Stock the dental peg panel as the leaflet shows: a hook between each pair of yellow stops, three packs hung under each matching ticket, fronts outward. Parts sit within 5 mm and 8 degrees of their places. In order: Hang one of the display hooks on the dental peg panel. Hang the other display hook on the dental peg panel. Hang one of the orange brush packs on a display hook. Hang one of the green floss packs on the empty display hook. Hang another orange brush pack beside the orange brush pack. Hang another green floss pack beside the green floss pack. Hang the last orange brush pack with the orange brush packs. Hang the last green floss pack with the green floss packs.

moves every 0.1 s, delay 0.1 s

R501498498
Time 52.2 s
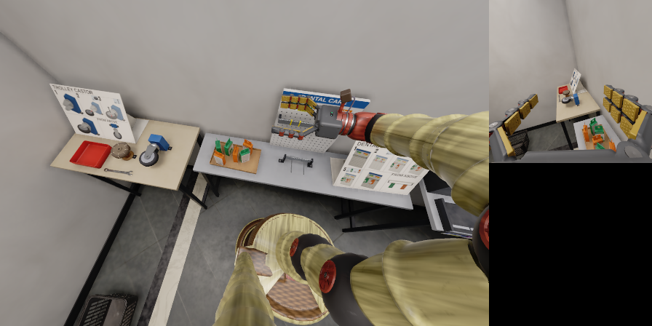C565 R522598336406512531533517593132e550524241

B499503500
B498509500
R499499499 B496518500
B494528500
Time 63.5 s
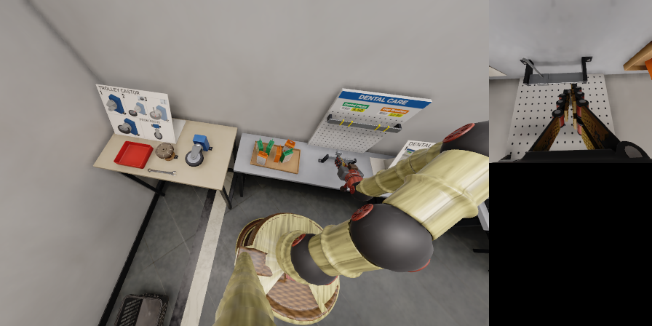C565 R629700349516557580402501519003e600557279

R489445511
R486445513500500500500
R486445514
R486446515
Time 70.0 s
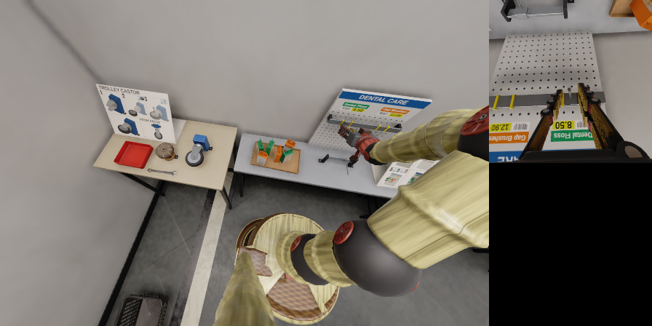C565 R622663368515559579402500518034e575535268

R498500491
R496501482
R493501468
R492500457
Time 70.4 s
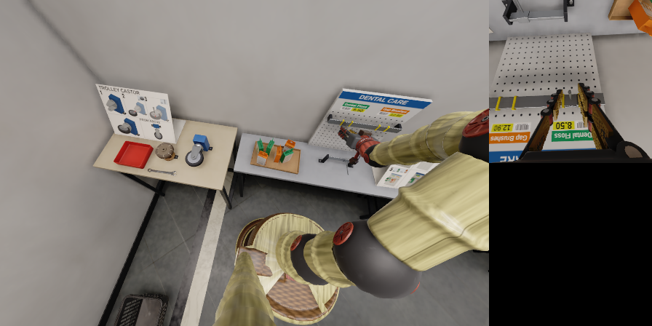C565 R621664364515559580402500518034e574534265

R492501450
R494504450
R499510457
R505515466
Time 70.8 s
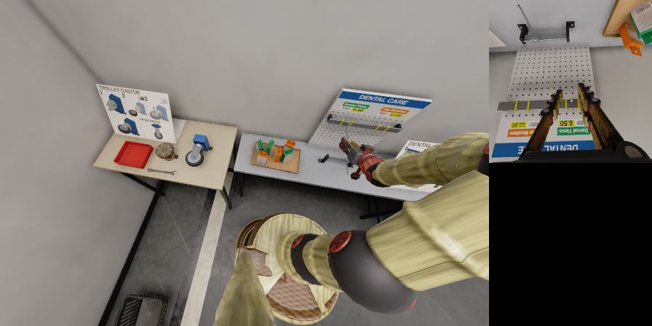C565 R619665345515558580402500519034e572532257

R513523476
R520530483
R526537488500500500500
R531541491
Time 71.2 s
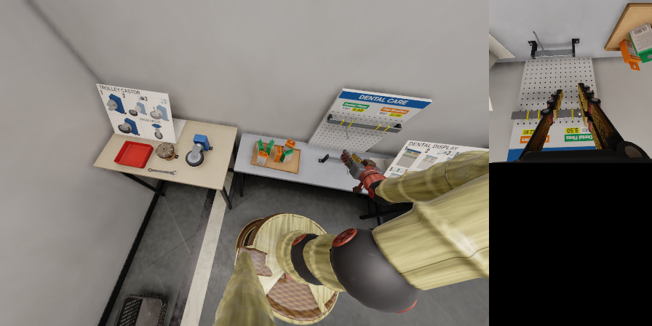C565 R625675336515558580402500518034e586539261

R532543491
R532542492
R530543492501501499500
R529542494
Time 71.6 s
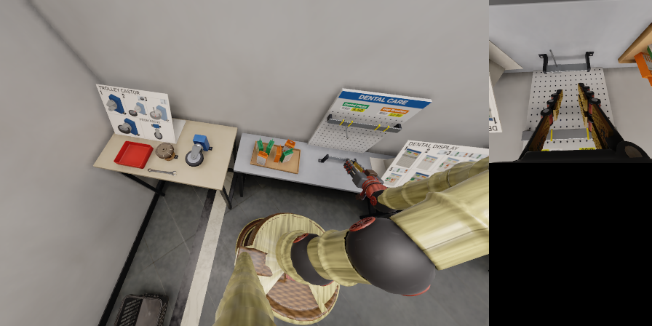C565 R637693333514558580402500518034e605554265

R522540498
R515535502
R506527505
R502518505
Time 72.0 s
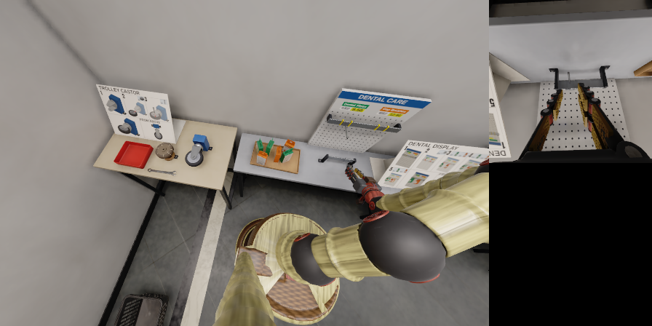C565 R645710333515557581402500518034e617568269

R499508503500500500500
hold
hold
hold
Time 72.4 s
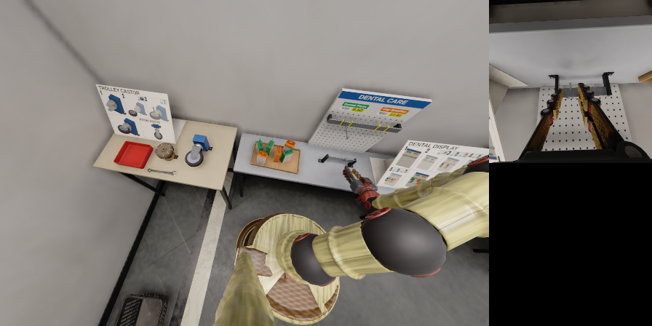C565 R646713334515557581402500518034e619570270

hold
hold
R500502505
R501506511
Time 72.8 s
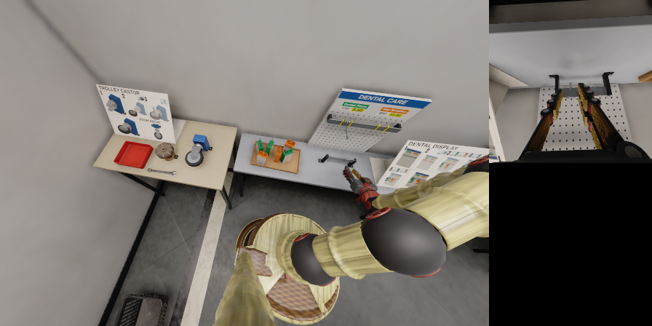C565 R646713335515557581402500518034e619571271

R502510518
R503511521500501499500
R502510518
R501507512
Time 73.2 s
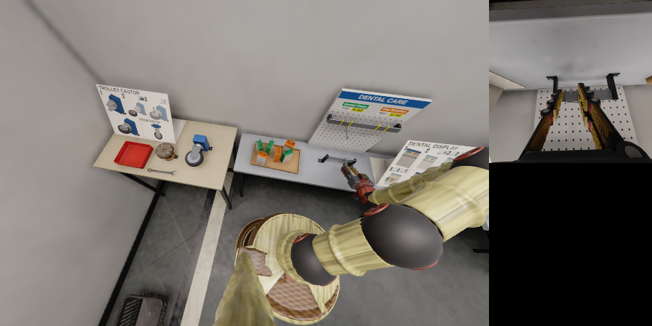C565 R647719342516557580402500519034e619576277

R500502505
R499499502
hold
hold
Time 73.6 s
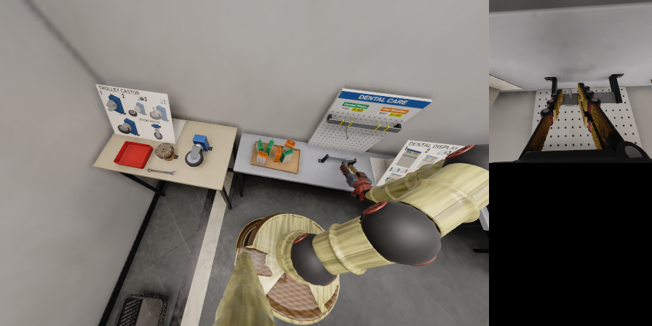C565 R647720344516557580402500519034e620577278

hold
R499498499500500500466
hold
hold
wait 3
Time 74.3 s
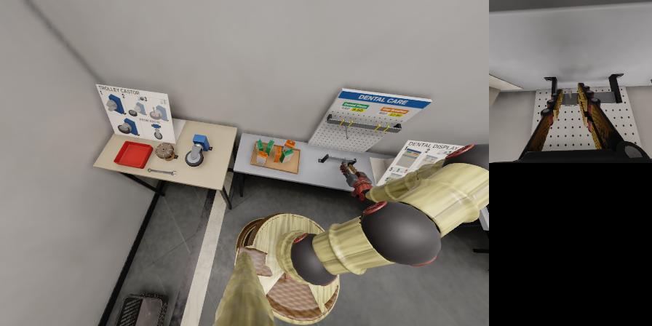C565 R647720344516557580402500519029e620577278

hold
hold
hold
hold
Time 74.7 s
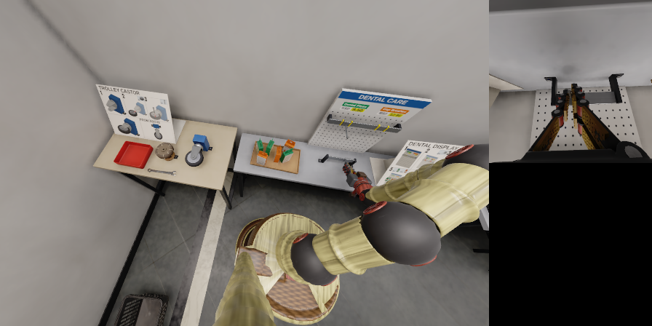C565 R647720344516557580402500519004e620577278

hold
hold
R499494499
R499486499
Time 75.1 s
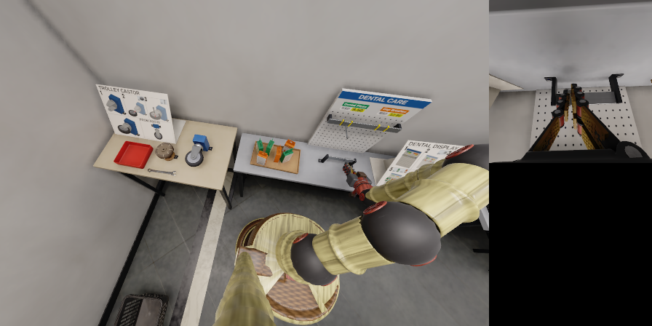C565 R647720344516557580402500519003e619577278

R499475499
R499467499
R501458501
R505450502
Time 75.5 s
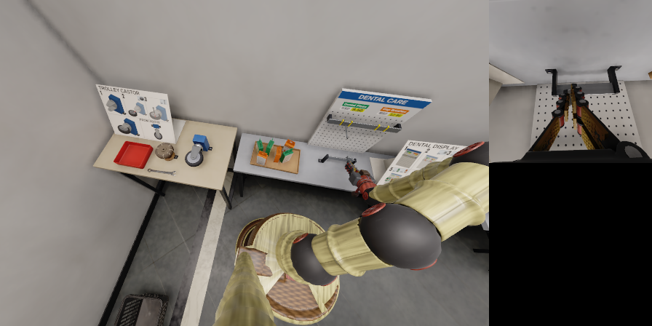C565 R647710344516557580402500519003e614566275

R509445504
R512444505
R515445507500500500500
R517446508499500500500
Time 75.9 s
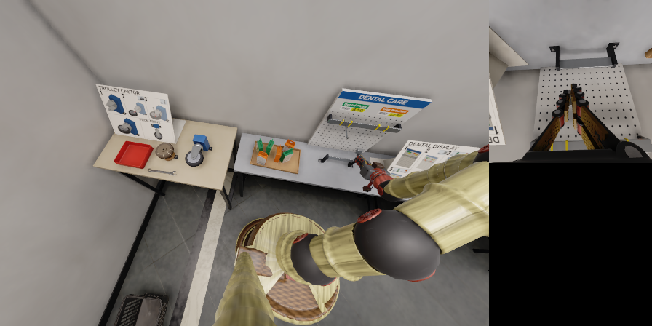C565 R652689346516557580402500519003e604551268

R517446509
R516446510
R515450511
R512457513500500500500
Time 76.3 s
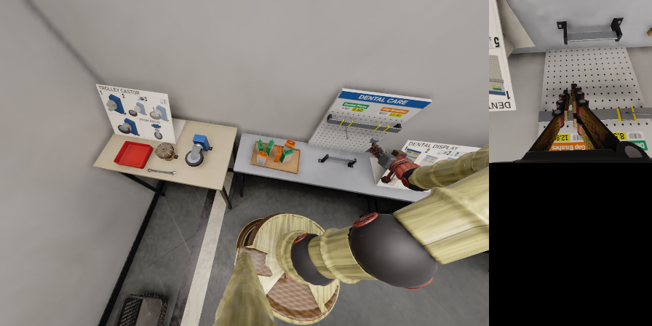C565 R659669350516559580402500519003e595541263

R509467515
R505477515
R501487510
R500493504
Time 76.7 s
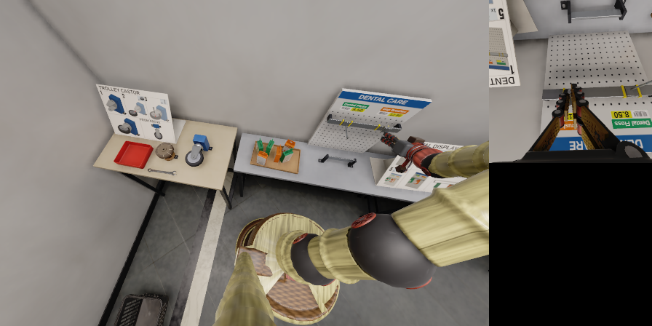C565 R662657356515559579402500519003e592538263

R499496500
hold
hold
hold
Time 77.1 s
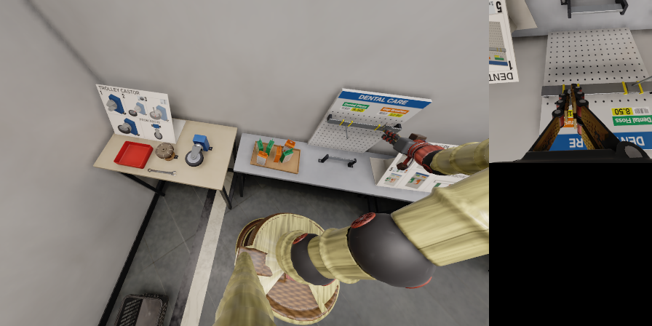C565 R662657356515559580402500519003e591538263

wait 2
R499498500
R499500502
R499501504
R499501505
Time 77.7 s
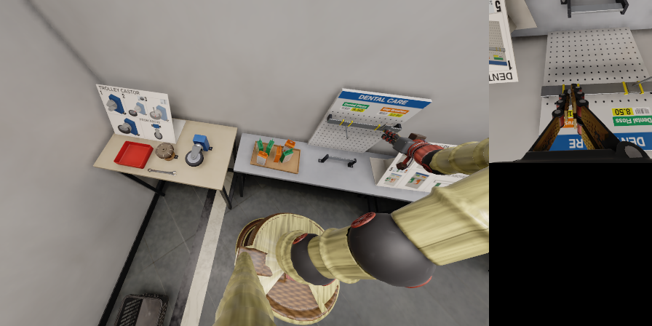C565 R662657358515559580402500519003e592539264

R499500505
R499500505
R499500505
R500499504
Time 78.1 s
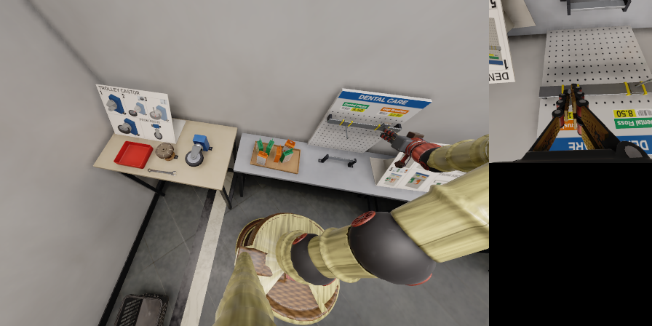C565 R663658360515559579402500519003e593540265

hold
R499497501
hold
hold
R499498501
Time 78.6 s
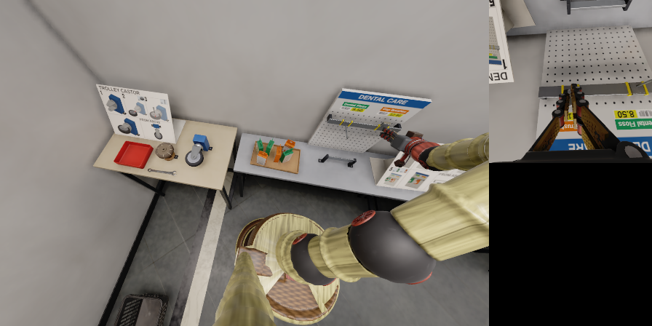C565 R663658361515559579402500519003e593540266

R499500500
R499502500
R499503500
R499503500
R499503500500500500500
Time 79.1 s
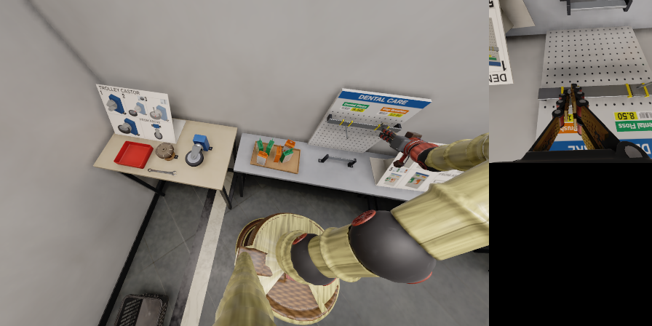C565 R663660361515559580402500519003e594541267

R499504500
R499504500
R499505500
R499504500
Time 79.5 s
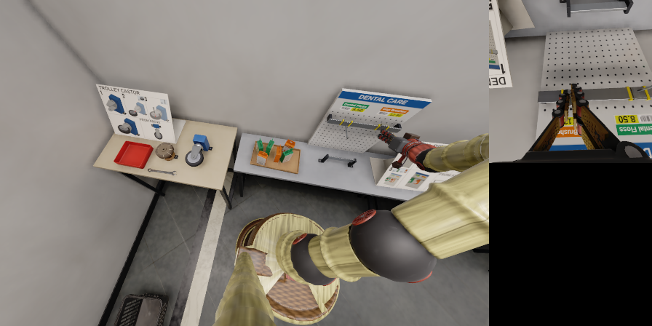C565 R663662361515559579402500519003e595542267

R499504500
R499504500
R499503500
hold
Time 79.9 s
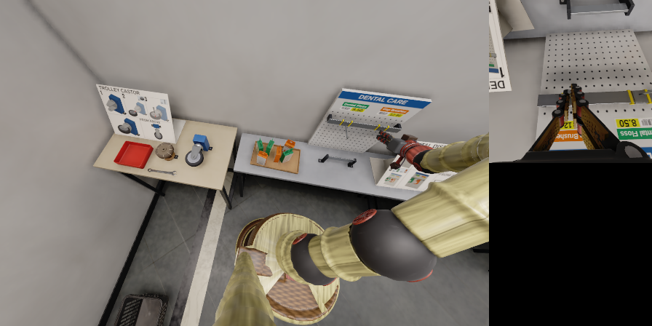C565 R663664361515558580402500519003e596543268

hold
R499498500500500500500
hold
hold
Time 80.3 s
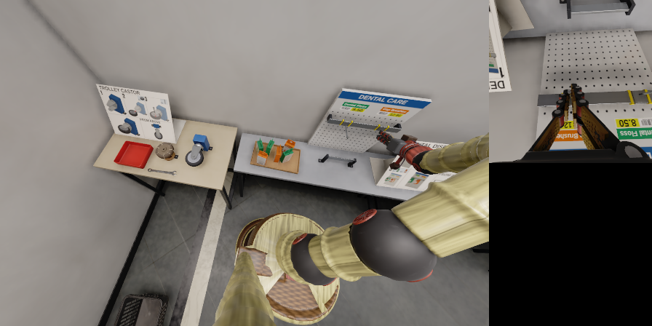C565 R663664361515558580402500518003e596543268

hold
R498498499
hold
hold
hold
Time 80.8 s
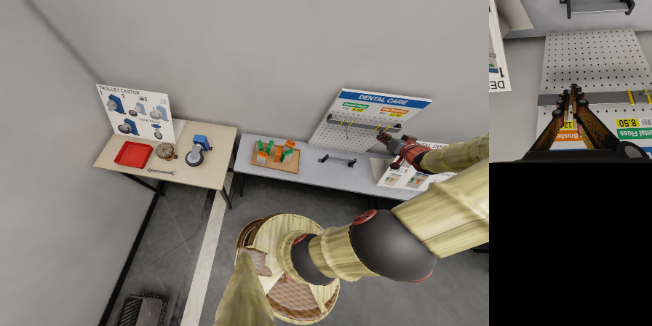C565 R662664360515558580402500519003e596543268

R499498499500500500540
R499500499500500500540
R499501500499500500540
R499502500499500500540
R499499500500500500540
R498498499500500500540
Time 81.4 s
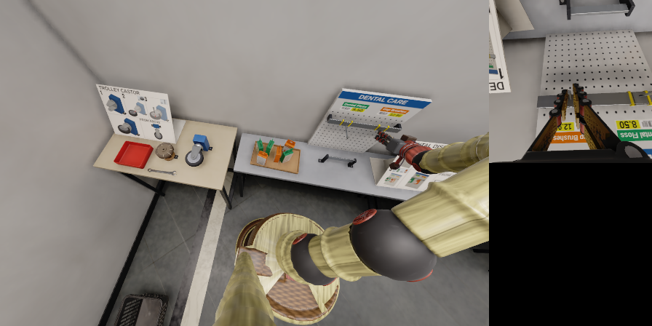C565 R663665361515559579402500518019e596543268

R498497498500500500540
R499498499500500500536
hold
hold
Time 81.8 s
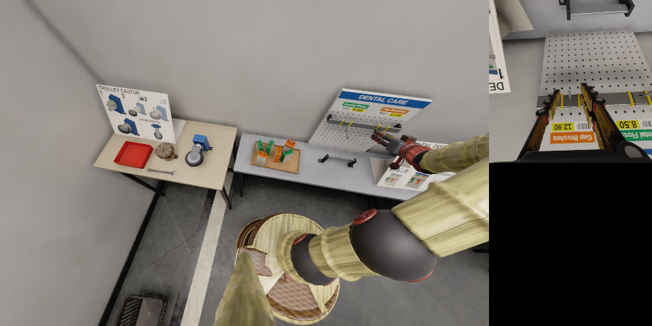C565 R663665360515559579402500518055e596543268

hold
hold
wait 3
R498498499
R498498497
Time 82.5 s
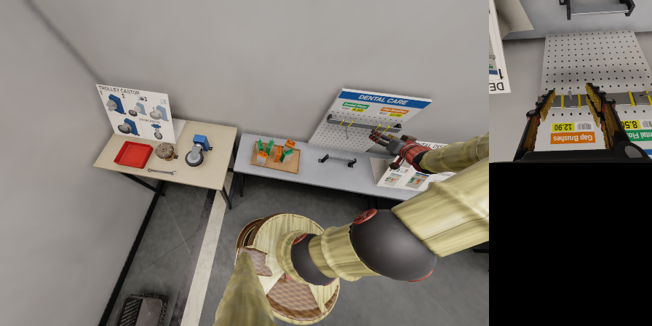C565 R663665360515559579402500518068e596543268

R497498489
R495498479
R492498465
R487499457
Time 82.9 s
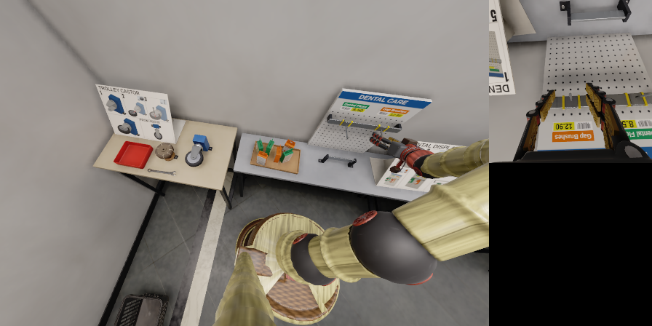C565 R661665353515559580402500519068e595541264

R483501458498501500500
R476503467496502500500
R467505481494503501500
R458507493493503502500
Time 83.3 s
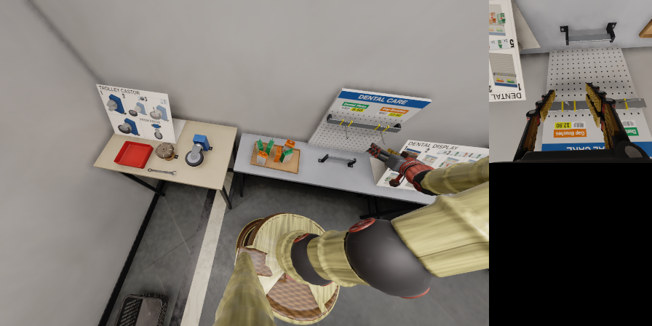C565 R652666340517562577402500521068e588537258

R450510504491504503500
R445510510489505503500
R442510515489506503500
R442510519489506503500
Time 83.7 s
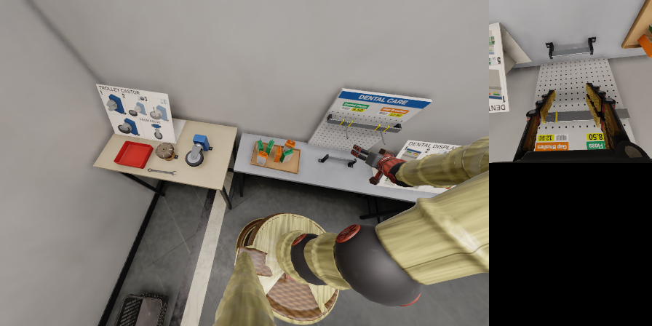C565 R632670343520572566404500528068e575533259

R443511521490505504500
R445510523490505504500
R446511523490505505500
R446510525490505505500
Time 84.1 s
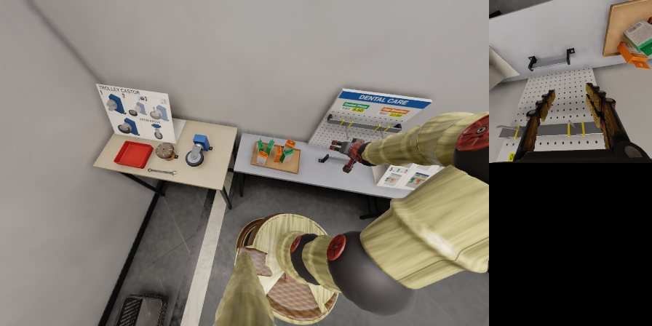C565 R611675352521582553407500536068e565532264

R446512524490505505500
R446512525491505505500
R446513524491505505500
R446513524491505505500
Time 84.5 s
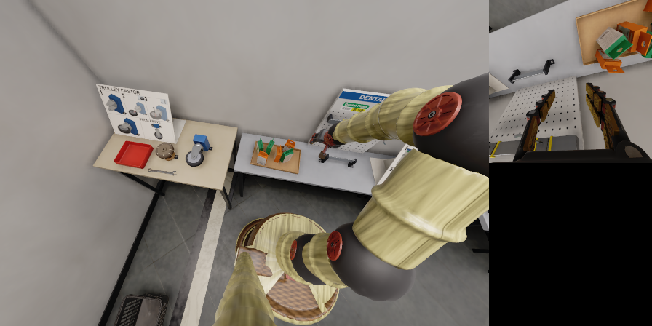C565 R590680362519590539410501543068e559533275

R446515523491504506500
R448515523491504506500
R455515519492504506500
R465514516494503505500
